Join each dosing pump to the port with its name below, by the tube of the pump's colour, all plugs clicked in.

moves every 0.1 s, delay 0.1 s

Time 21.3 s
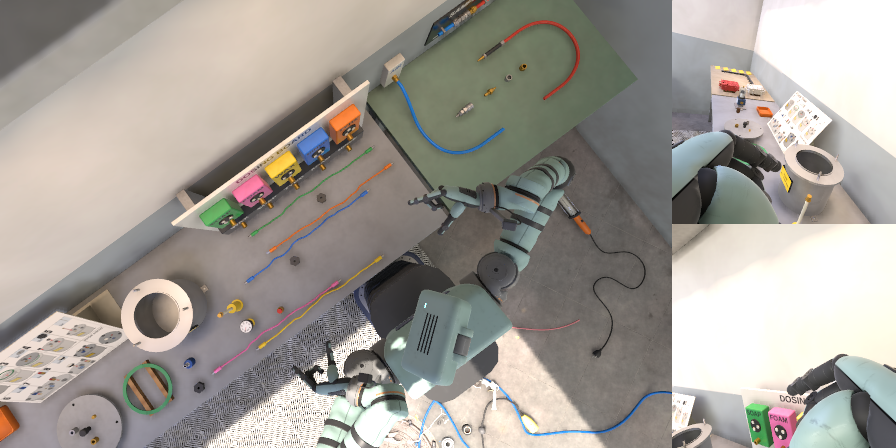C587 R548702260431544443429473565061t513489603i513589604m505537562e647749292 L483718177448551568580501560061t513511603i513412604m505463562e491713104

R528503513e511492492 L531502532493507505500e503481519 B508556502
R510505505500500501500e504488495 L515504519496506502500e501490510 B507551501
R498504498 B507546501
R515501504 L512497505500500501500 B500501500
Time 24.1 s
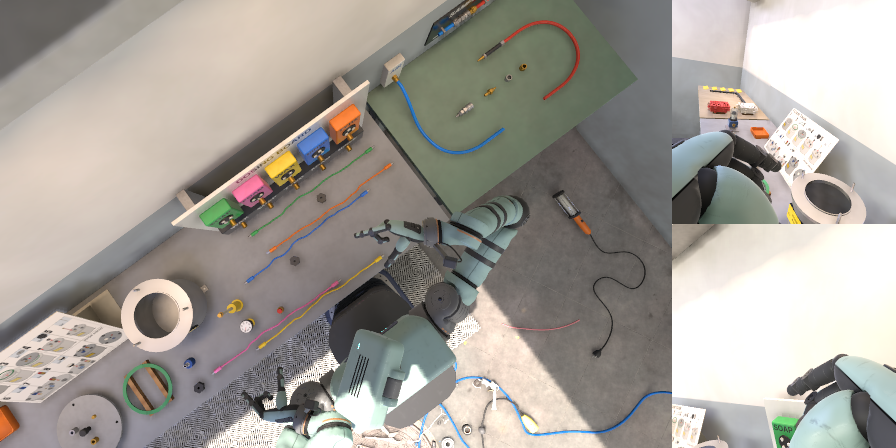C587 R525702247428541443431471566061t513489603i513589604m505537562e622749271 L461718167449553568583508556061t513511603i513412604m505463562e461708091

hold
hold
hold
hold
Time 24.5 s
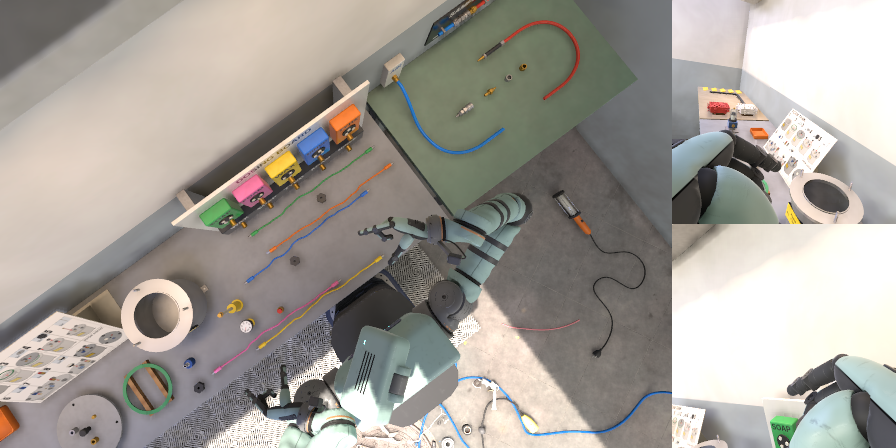C587 R524702246429541443431471566061t513489603i513589604m505537562e621749271 L459718167450553568583507556061t513511603i513412604m505463562e461709091

hold
hold
R503502499 L501502500
R502498497e500485497 L500498497e514496493
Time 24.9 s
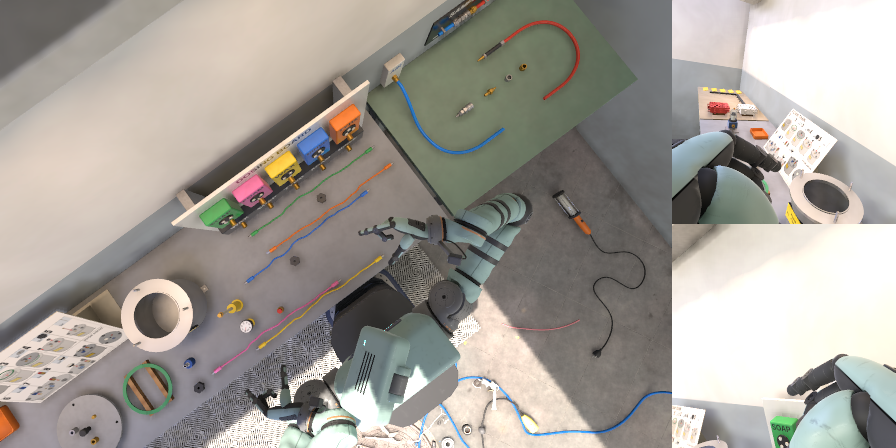C587 R525702246429541443431471566061t513489603i513589604m505537562e621749271 L460718167449553568583508556061t513511603i513412604m505463562e461709091

R503490495e503476494 L503488494501500501500e520489487
R504482495501500501500e503469493 L509477489503500502500e519481486
R504478496e501465493 L512470486504500502500e517478486
R503478498e499466495 L511470486503500502500e516478487
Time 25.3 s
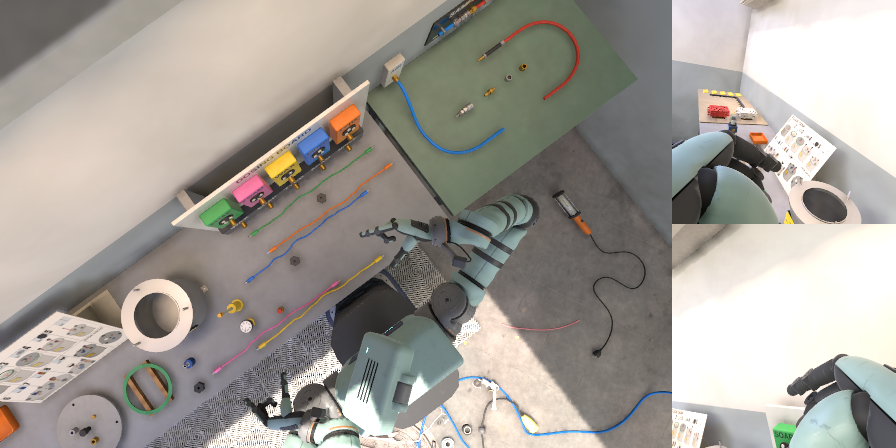C587 R526693245428541443431470566061t513489603i513589604m505537562e624740268 L463708163448550570583508556061t513511603i513412604m505463562e467703085

R501482501e498469496 L508474489502500502500e514478489
R499486503e498471497 L506478492502500502500e512478491
R498491503e499474497 L505484494502500501500e510478492
R499498502499500499500e498482498 L503493497e507484496
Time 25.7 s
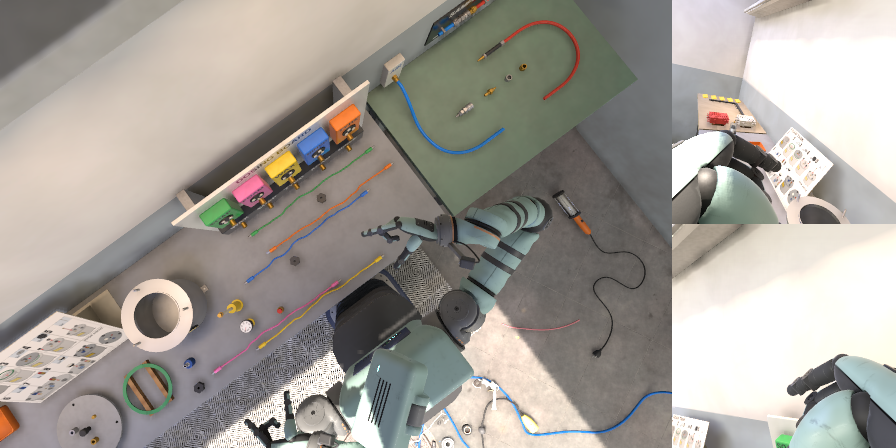C587 R525685246428541443431470566061t513489603i513589604m505537562e625730266 L466697159447546571582508556061t513511603i513412604m505463562e470694081

hold
hold
hold
hold
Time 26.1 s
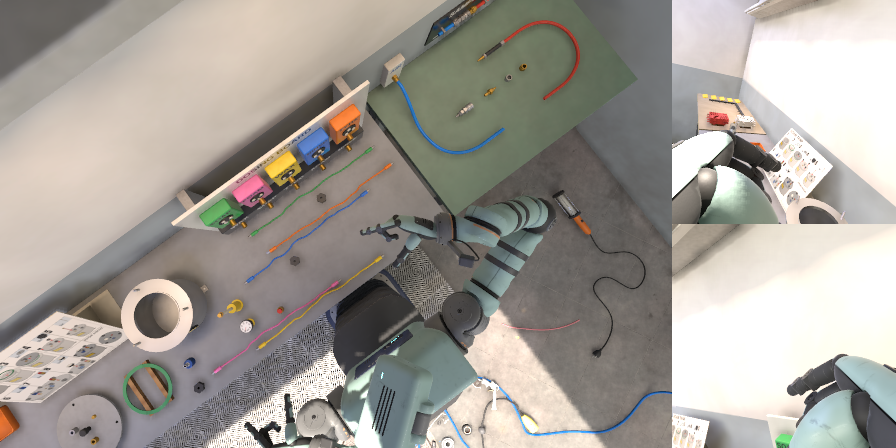C587 R525685246429541443431472566061t513489603i513589604m505537562e625730266 L466696159447546571582508556061t513511603i513412604m505463562e470692081

hold
Le497496504
Le488495510
Le486495513
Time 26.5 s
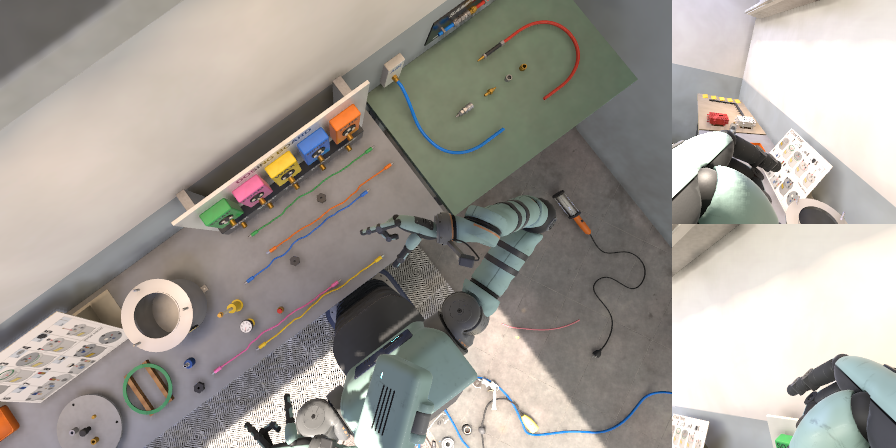C587 R525685246429541443431472566061t513489603i513589604m505537562e625730266 L466696159447546571582508556061t513511603i513412604m505463562e466692083

R500503500 L499502501i500501500e489495511
R500505501497500500500t500509502i500492502m500500499 L496502502500499497500t500493502i500507502e494496507
R500509503494500500500t500502501i500498501m501500500 L493502503501498492500t500498501i500502501
R499514507489500500500t500508502i500493502m500500499 L488502505502496487500t500494501i500505501
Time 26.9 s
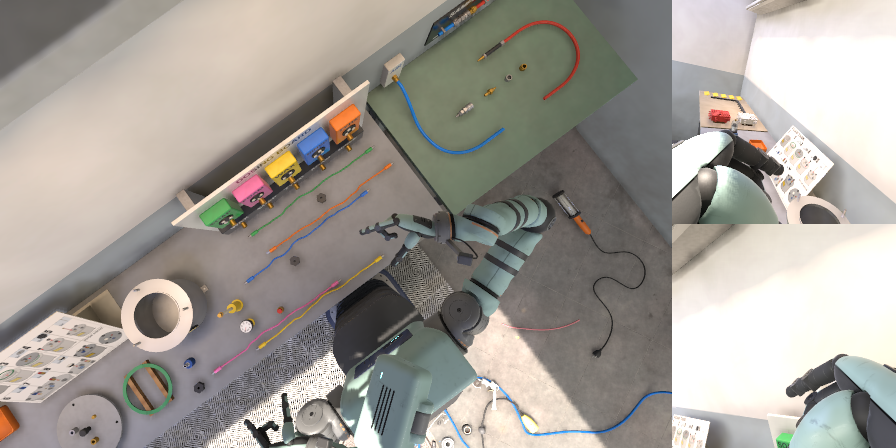C587 R524687247429538441431475567054t513494604i513584605m505537562e626731266 L464696160448548571582503558054t513507604i513418606m505463562e460691087

R497518511484500499500t500501500i499500500m500500501 L481503508502494482500t500499500i500497499e499498504
R495523515480499498500 L476504511503492477500t500491502i500504501e499497504
R494525516477499499500t500500499i500500499 L473504512504491473500t500499500i499496499
R494526516476500499500t500508502i501492502m500500499 L473504511505491472500t500495501i500502500
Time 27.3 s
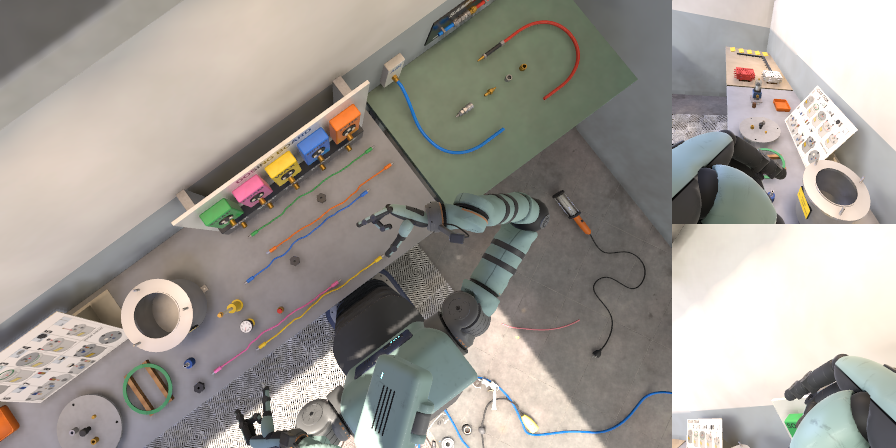C587 R522695253430520432430496571052t513496605i512583605m505537563e625741267 L454698164460562567571474566047t513501606i513421607m505463562e455692090

R494527515476500498500t500501500i501499500m500500499 L474506510506490473500t500482501i500518501m500500498
R495527513476500498500t500506501i500494501 L477507509507490474500t500500499i500499499m500501500
R496526512476500499500t500519500i500481501m500500498 L479508509508490474500t500494500i500503500m500500499
R497527513475500499500t500500499i500503498m500500501 L480509510509489474500t500510498i500490498m500500501
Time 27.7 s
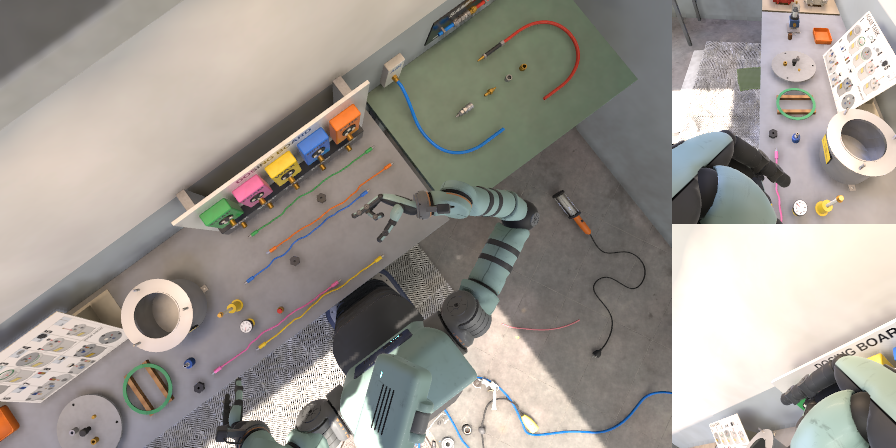C587 R520705260430494429430524567036t513505606i513570608m505537561e625752267 L444700169478569569542443571038t513495606i513425607m505463561e447695095

R497527513474501498500t500496498i500510497m500500501 L482510510509489474500t500501500i500499500
R498527512474501498500t500492498i500513497 L484511510509489474500t501485499i501515499m500500499
R498527512474501499500t500499499i500505497 L486512510509489474500t500499499i500500499m500500501
R498527512473502499500t500504500i500501499 L488513511509488475500t500503499i500497499
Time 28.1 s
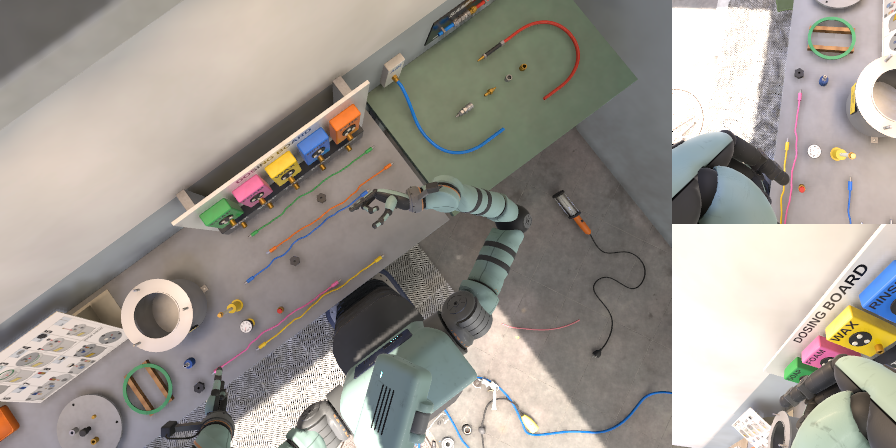C587 R518716267429468437431549553042t513502604i513577607m505537562e626762264 L437704174493566575503425566029t513489605i513432606m505463561e440701097

R499527512472503499500t500518500i500490501m500500498 L489514511509488475500t500497499i500503499m501500500
R500527511471503499500t500502500i500503499m499500500 L491515511509488475500t501483498i501518498m500500497
R501527511471503499500t500499500i500499499m500500501 L493515511509487476500t500499500i500501500m500500501
R501527511471504500500t500495500i500499498m500500501 L495516511509487476500t499505500i499494500m500500501
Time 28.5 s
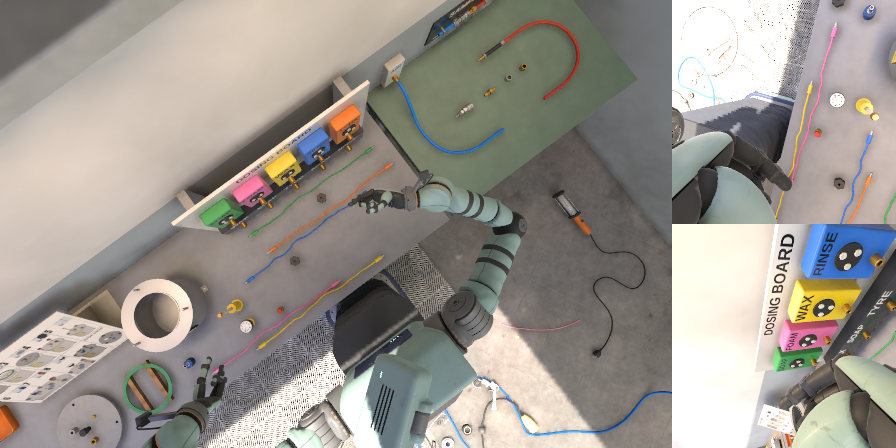C587 R518727273426445460433568530034t513509605i513575606m505537562e628771260 L433710180501556583462424552021t514484604i514438605m505463561e435708097

R501526511471504500500t500511499i500497501m500500499 L496518512508487476500t499504500i499495500
R502525511471504500500t500501500i500502500m500500501 L497519512507487477500t500502500i500499500
R502525511471505500500t500502500i500499499m500500501 L498519512506487478500t500499500i500502500
R503525511471506500500t500498500i500495499 L500519513506487478500
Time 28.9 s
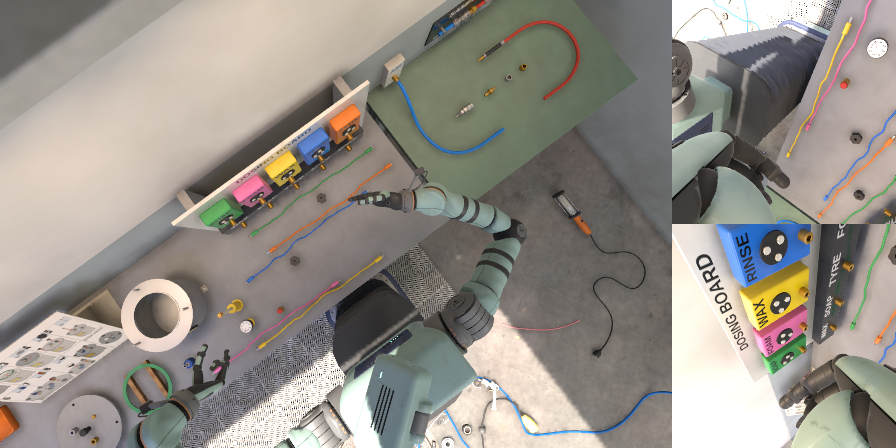C587 R518737279425434493434575501031t513512605i513573606m505537563e631775255 L431717186503547588428440534029t513490605i513432606m505463562e432716094

R504524512471507500500t500502500i500492499 L500520513505487478500t500497500i500502500
R504524512471507501500t501512499i501492500m500500499 L500522513504488479500t500494499i500506499
R504524512471507501500t500501500i500499500 L500523514504488480500t501482497i502517497m500500498
R504524512471508502500t500499500i500499500 L501523515503487480500t500499500i500501500m500500501
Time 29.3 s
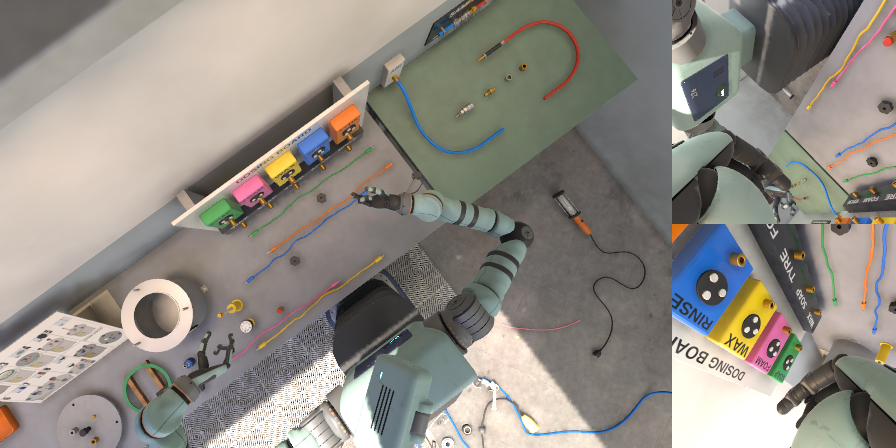C587 R519747285428438530431568476020t513518604i513565605m505537562e636771254 L430725193499541591407466515018t513482604i513440605m505463562e431722092

R505524512471509502500t500509498i500487498m500500499 L501525515502486479500t501488498i501511498m500500499
R505524512472509502500t500501500i500498500m500500501 L501527515501486480500t500504501i499496501m500500501
R506523513472510503500t500503500i500497500m500500501 L501527516501486481500t499501501i499499501
R506523513472511503500t500509498i501491498m500500499 L502529518501485482500t499504501
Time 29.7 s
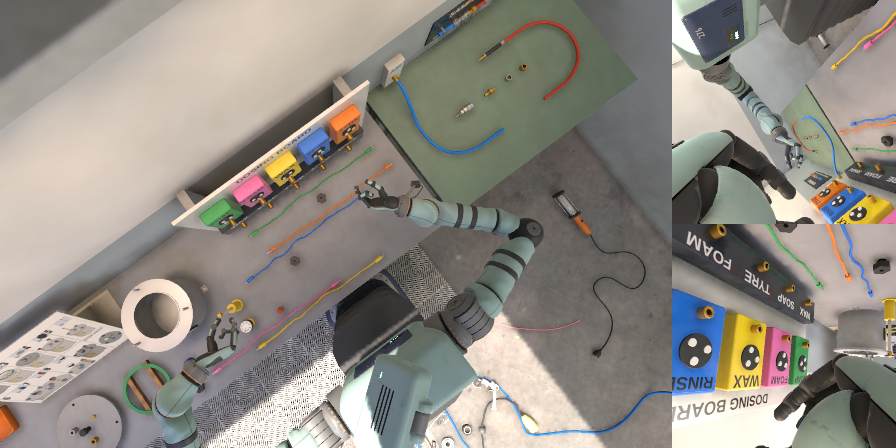C587 R521758291437455564423550460017t513519604i513560605m505536562e637762256 L430736200492541591400497493014t513479604i513442605m505463562e430725091

R506522512474511503500t500500501i500499500m500501500 L502528517501486484500
R504514508484507502500t501510498i501489498m500500499 L501519510500491490500
Rt500496501i499504501m500500501
Le499499502
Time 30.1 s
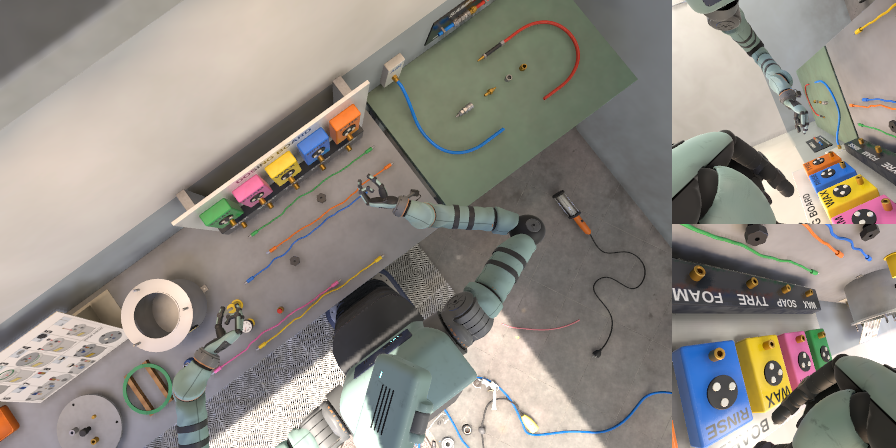C587 R522764296446471579417538458006t513526603i514552604m505537562e636760258 L430744205486543589403513479016t513480604i513441606m505463562e430724092

Rt499495501i499505501 L501501501t500499500i500502500e498502502
R502508504492504501500 L501511507500495495500t500496499i500505499e497502503
R504517510481509503500 L501525516500487489500t500499500i500502500e495501507
R505521513476513505500 L501534521500483486500e491510510
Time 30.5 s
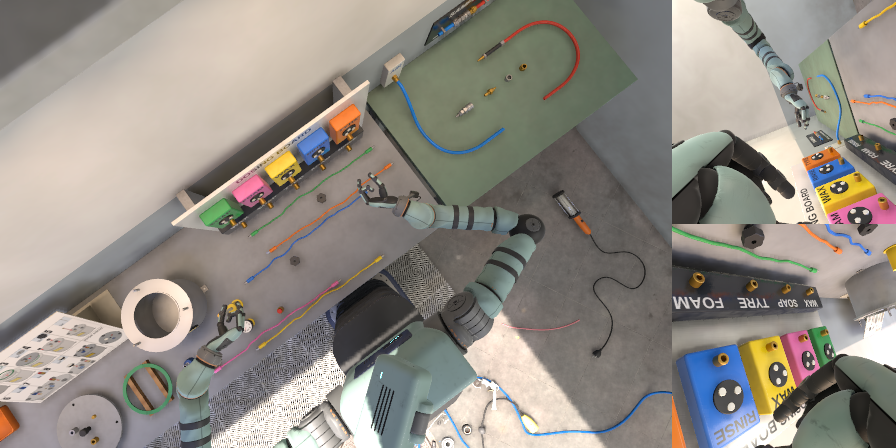C587 R523768298452481586414530459013t513521604i513557605m505537563e635760258 L431749208482544588407520470012t513478604i513444605m505463562e428728093

R506523514475515506500 L501538523499481486500i500499500
R506523514475516506500 L503538524499479488500
R506522515476517506500 L505538525500478489500
R505523515477518506500 L506539525500478491500
